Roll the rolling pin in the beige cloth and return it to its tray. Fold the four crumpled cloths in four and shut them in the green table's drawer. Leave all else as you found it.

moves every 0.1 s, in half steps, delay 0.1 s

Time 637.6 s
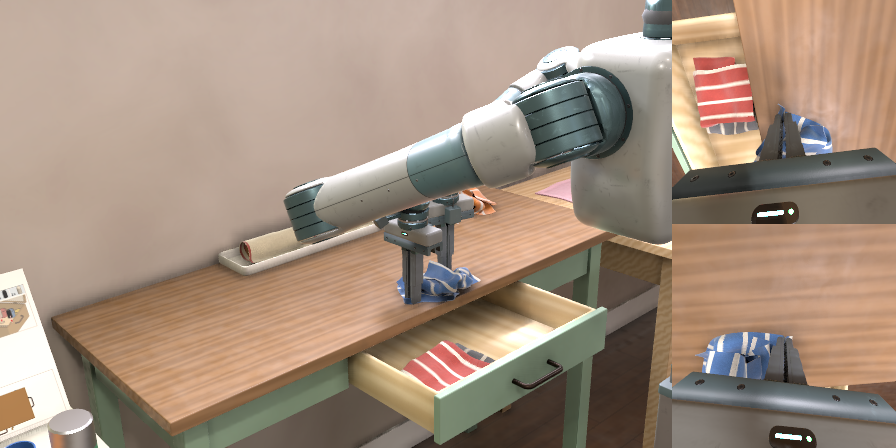C520 R554687681500600500591500542003e624577703 L532687644500600500434500575006e486608573

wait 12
R503506497
hold
hold
R503504497
hold
hold
hold
hold
hold
hold
hold
hold
hold
hold
hold
R503506497
hold
hold
R503504497
hold
hold
hold
hold
hold
hold
hold
hold
hold
hold
hold
R503506497
hold
hold
R503504497
hold
hold
hold
hold
hold
hold
hold
hold
hold
R504490499500498500500 L497488499500504500500
R504470501500496500500 L494468500500510500500
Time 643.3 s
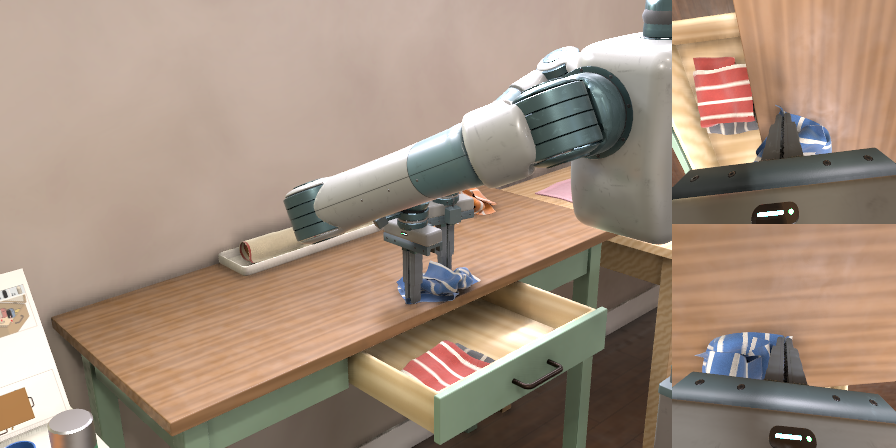C520 R554687681500600500591500542003e624577703 L532687644500600500434500575002e486608573

R503440503500494500500 L487438504500516500500
R503416503500492500500 L481414506498522501500
R503400503500492500500e511438509 L477402507498526501500
R504398505500490500500e513438508 L475398508498528501500
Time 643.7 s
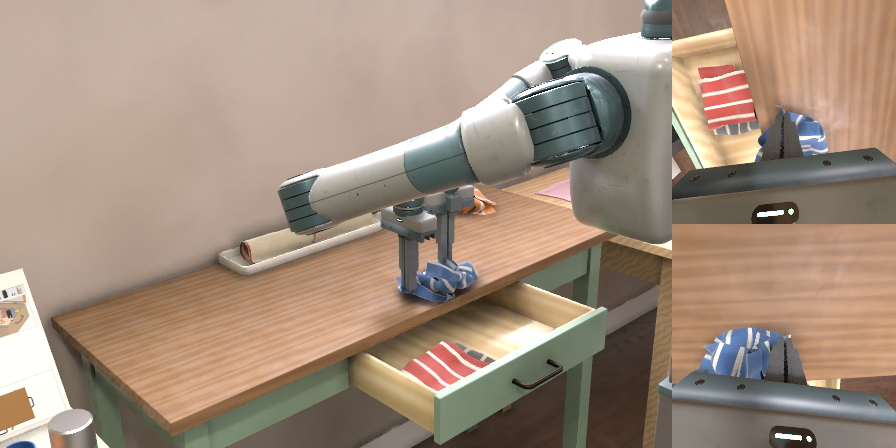C520 R554678682500600500589500545003e626573704 L529678644500600500441500581002e484604573

R500398506502490499500e510434505 L473398513501530502500e489456510
R498400507503490501500e512438504 L470398516503534503500e482432510
R496398506505490503500 L468400517504536507500e482426510
R496398506508492504500 L464398518505538509500e482418510
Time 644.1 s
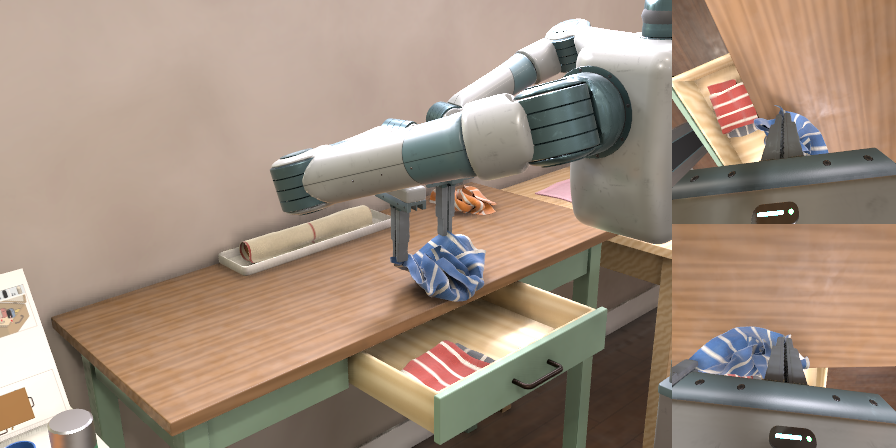C520 R554662683499600501587500550003e629562706 L525662647499600501456499590002e481595574

R494400506508492506500 L464400518505538509500e485428505
R492400509508492506500 L463400521507538508500e485430501
R490402509508490506500 L459402522507538508500e487434498
R489402510508490506500 L458404524505538509500
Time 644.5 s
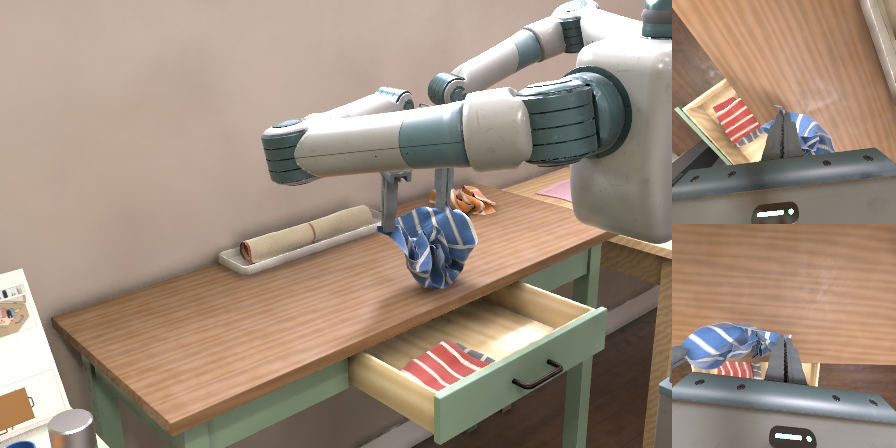C520 R552646685496600505584501554003e631551706 L518646650495600505476494597002e478582574

R487406511508490506500 L456404525505538509500
R485408513508492506500 L456406527505538509500
R481410519508492506500 L455408530505536509500
R477412526508494504500 L456412533505532509500
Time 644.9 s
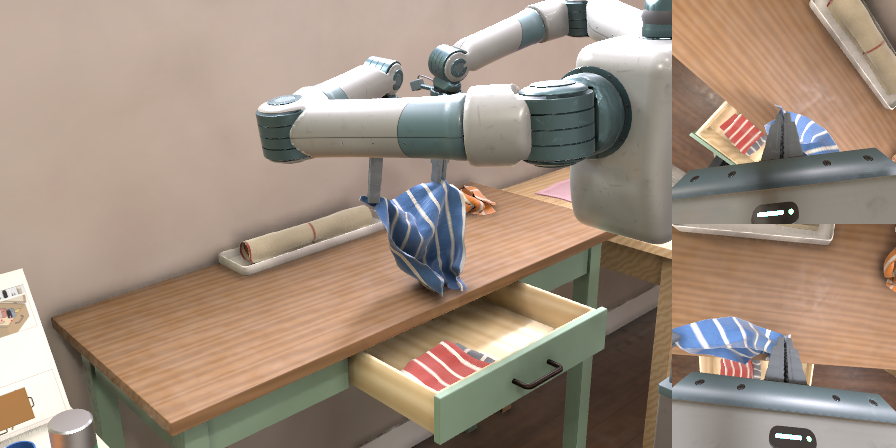C520 R550631687492599509581501558003e634543705 L511631654492599509498491600002e476572574

R469414535508494504500e494458487 L456414540505528509500
R464416545508494504500 L457416548503526510500
R457418554508494504500 L457418556503526510500
R452420560 L460422559503526510500
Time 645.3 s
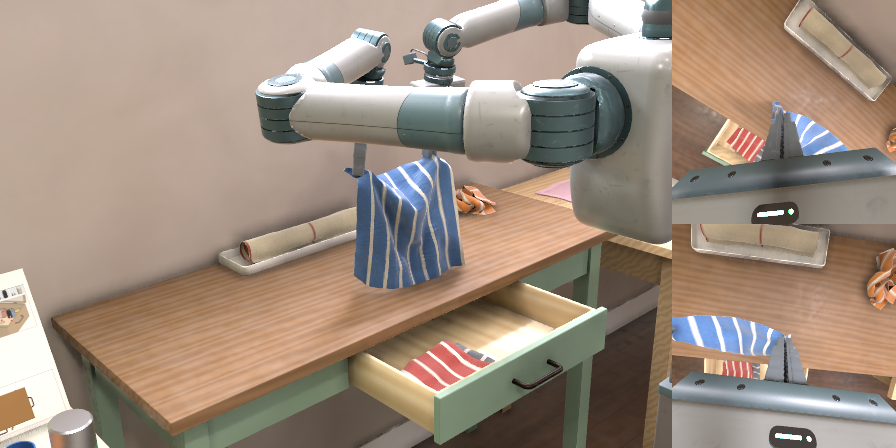C520 R545617693489599513579500561003e634536704 L503617661489599513514489598002e476564575

R457432556505496503500 L465432554502522508500
R465446547505496503500 L472446543502518506500
R480466528 L483466526501512504500
R489482512
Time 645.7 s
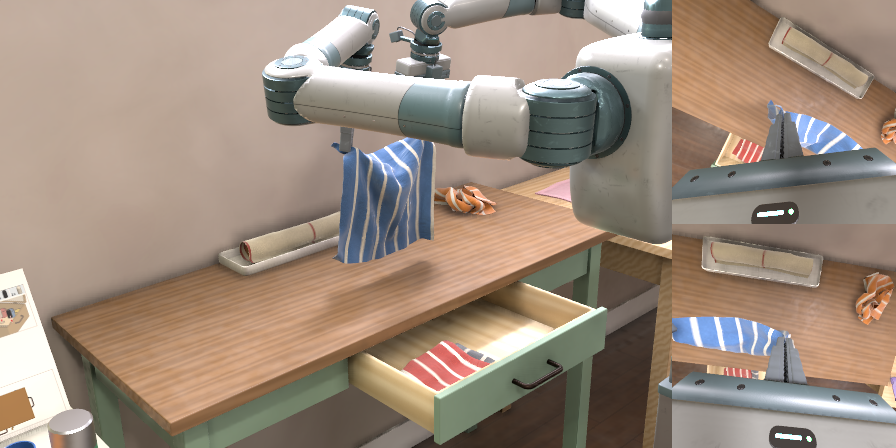C520 R538607702488598515578500563003e631532701 L498607670487598515526489596002e479557580

L499492503
hold
hold
hold
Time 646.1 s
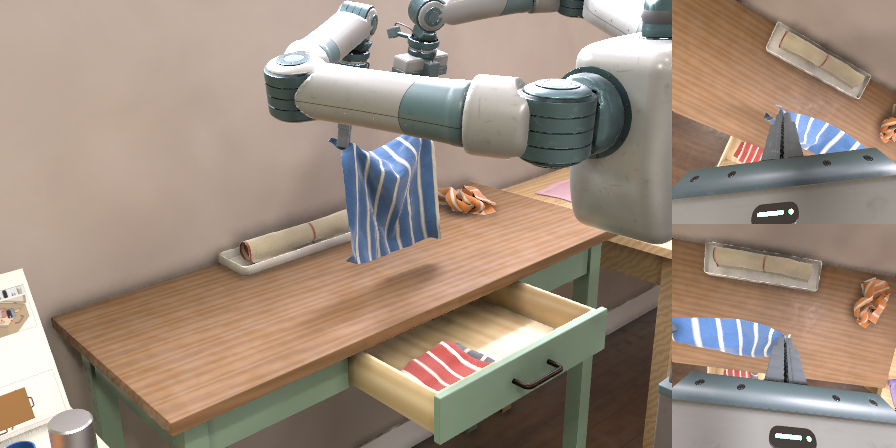C520 R537606703488598516577500563003e630532701 L497605671487598516528489595002e480556581

hold
hold
hold
hold
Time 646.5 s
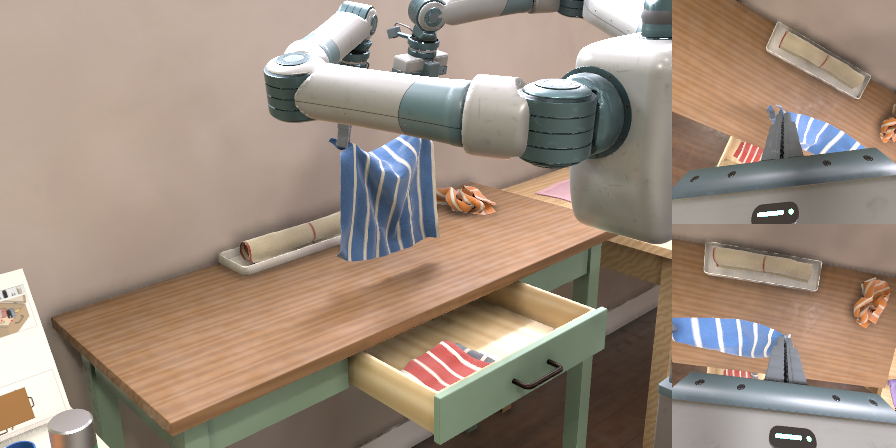C520 R537606703488598516577500563003e630532701 L497605671487598516528489595002e480556581

hold
hold
hold
hold
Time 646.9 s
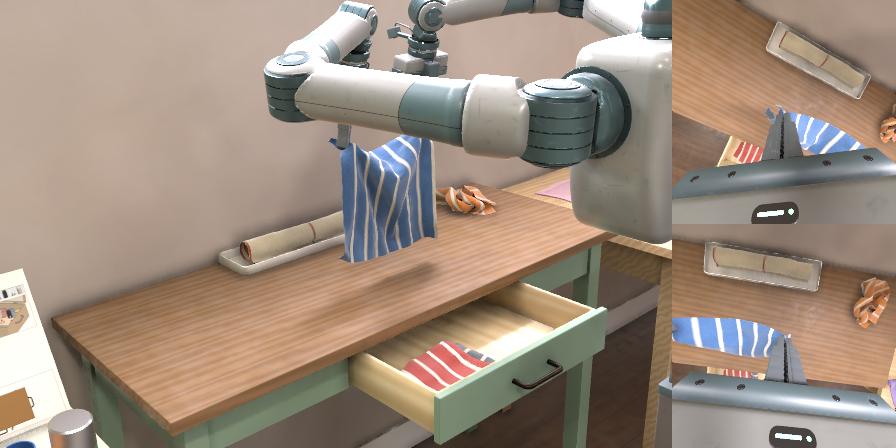C520 R537606703488598516577500563003e630532701 L497605671487598516528489595002e480556581

hold
hold
hold
hold
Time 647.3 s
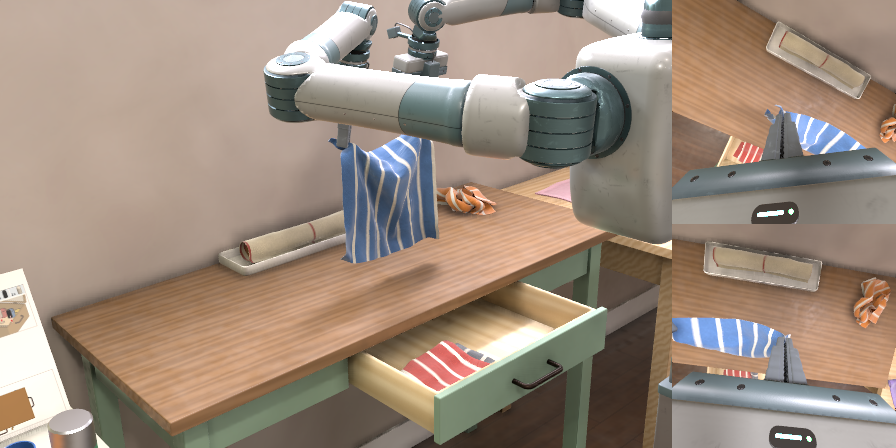C520 R537606703488598516577500563003e630532701 L497606671487598516528489595002e480556581

hold
hold
hold
R515498482498500501500 L515498480
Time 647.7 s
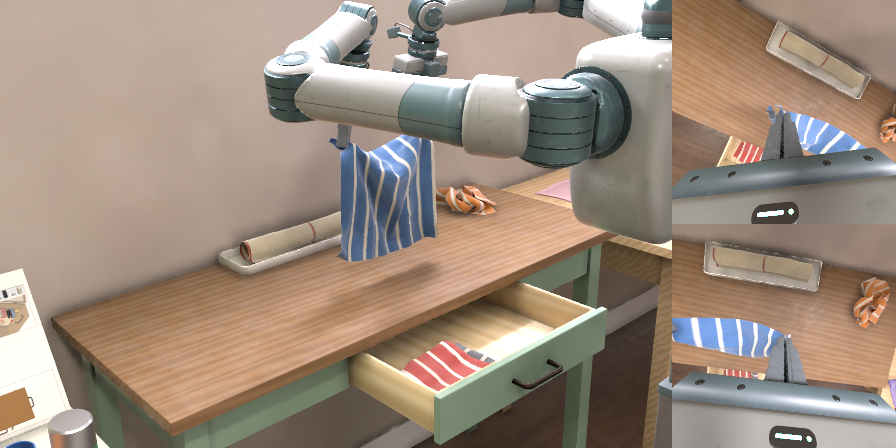C520 R537606703488598516577500563003e630532701 L497606671487598516528489595002e480556581

R530498463497500499500e513492502 L532498462499500498500e491498484
R553500436495500497500e527486504 L552500434496500495500e485500473
R569500414494500496500 L569500414494500494500e484500470
R578502403492500494500 L578502403491500492500e483504468
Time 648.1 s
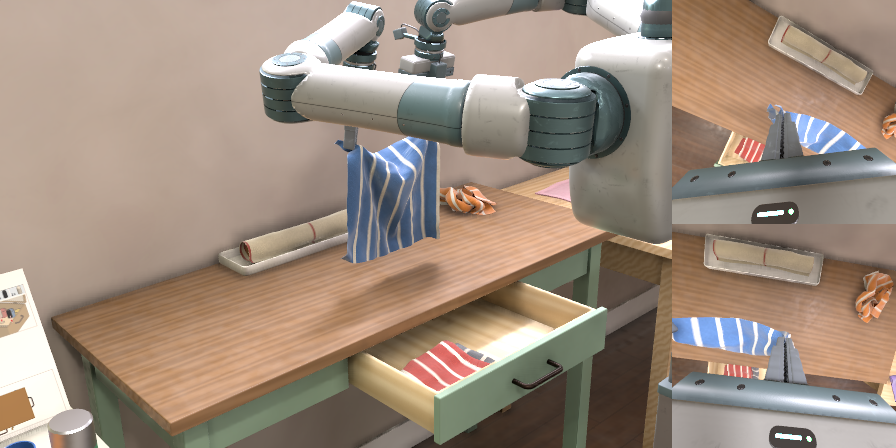C520 R542606697488598514578500563003e633530701 L502606665488598515528489595002e478556578

R579502400492500494500 L581504400491500492500
R578506403491500492500 L578508403491500492500
R574508406491500492500 L576510404489500491500
R576514404489500491500 L578516403489500491500
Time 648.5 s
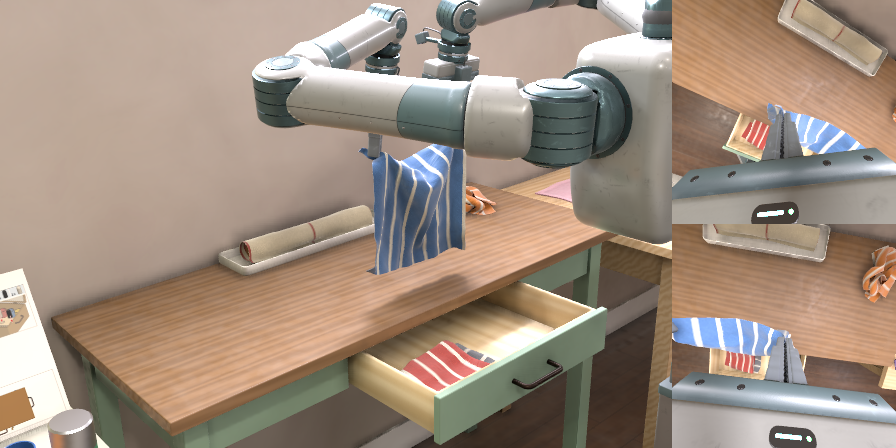C520 R554607682491599511578500563003e639527702 L514607650491599511528491596002e475556573

R579520400489500491500e516500503 L579522400489500491500
R581530402489500491500 L581532400489500491500
R576538406489500491500 L576538404489500491500
R563546423489500491500 L564546420489502491500
